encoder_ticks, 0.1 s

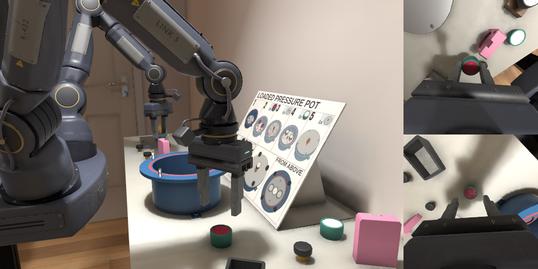R joints 16 23 -1 106 -26 48 -40, 420 -342 82, 0 0 -100, -65 76 0, 60. L joints 10 14 2 123 -30 44 -31, 354 274 91, 0 0 -100, -72 -70 0, 41. Torso joints 465. Base. Camera 288 -844 327, 19 96 -21, 98 -20 -3
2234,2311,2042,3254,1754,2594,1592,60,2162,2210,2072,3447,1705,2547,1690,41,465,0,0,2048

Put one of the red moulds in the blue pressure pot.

2234,2312,2042,3253,1754,2594,1592,60,2101,2183,2117,3430,1729,2624,1711,31,465,0,0,2048
